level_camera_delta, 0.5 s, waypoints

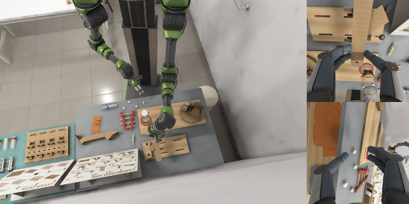R -107 1239 552, 53 55 -65, 31 -84 -45, 45, tips 0 -32 146, 12 31 147, -12 31 147. L 3 1150 216, 6 99 -14, -99 4 -11, 25, tips 0 22 144, 12 -21 146, -12 -21 146. Base. Camera 2096, -1 93 37, 100 1 0

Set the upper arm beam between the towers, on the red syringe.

R336576577488490569499t500500500i500500500m500500500 L327481580492515500485t500472486i500523490m500524490 B500500500
